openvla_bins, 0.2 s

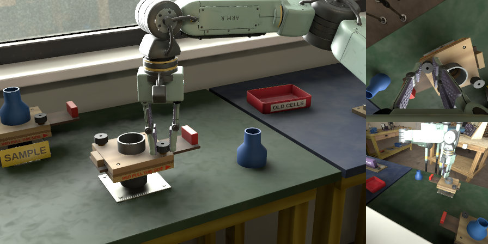R -39 39 1011, 2 92 40, -100 1 1, 25. Camera 542, -2 -92 -40

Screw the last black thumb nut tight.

128 128 128 131 206 161 33
